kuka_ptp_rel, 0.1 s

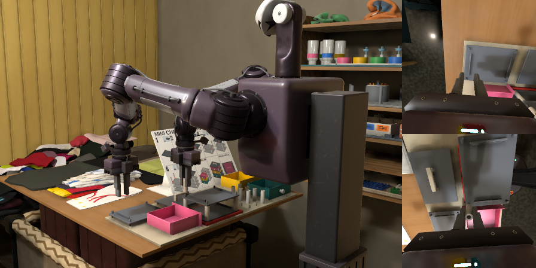R joints 105 7 -111 90 -71 15 82, 465 16 131, 0 0 -100, -100 0 0, 15. L joints 109 30 -126 81 -66 20 -40, 566 217 116, 0 0 -100, 0 -100 0, 22. Torso joints 785. Base. Camera -620 990 554, 71 -69 -17, -70 -72 0

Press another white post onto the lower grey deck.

R: PTP_REL {A1 0.18, A2 -0.08, A3 -0.58, A4 0.14, A5 0.61, A6 0.14, A7 0.22}
R: GRIP(0.0)
